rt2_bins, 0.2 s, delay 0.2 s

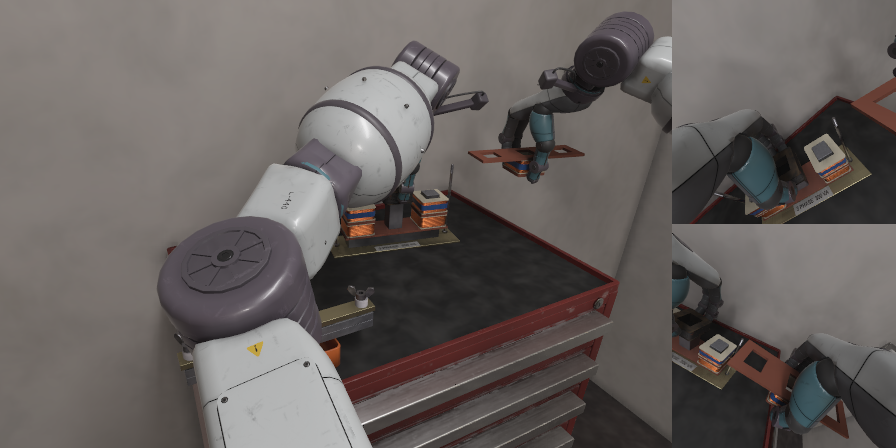R 948 -258 158, 3 0 -100, 100 -1 3, 51, tips 22 25 153, 30 96 155, 6 97 155. L 1000 -29 120, 3 0 -100, -100 1 -3, 51, tips 22 -27 153, 30 -98 155, 6 -98 154. Camera 235 292 455, 86 -23 -45, -25 -97 0

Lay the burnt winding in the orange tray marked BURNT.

0 128 128 128 128 128 128 178 128 128 128 128 128 128 128 128 128 114 144 132 129 129 153 178 128 128 128 128 128 128 128 128 128
